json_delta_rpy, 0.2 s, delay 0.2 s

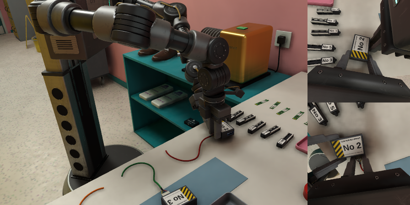R 629 -280 27, 4 3 -100, 66 -75 0, 21. L 630 -217 25, 46 -54 -71, -78 -63 -3, 49. Camera 682 -1015 542, -29 83 -47, 95 29 -8

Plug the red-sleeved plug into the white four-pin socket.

{"right": {"position": {"x": -8.1, "y": -4.8, "z": -0.2}, "rotation": {"roll": -1.0, "pitch": 0.6, "yaw": -1.7}, "grip": 0.00}, "left": {"grip": 0.36}}
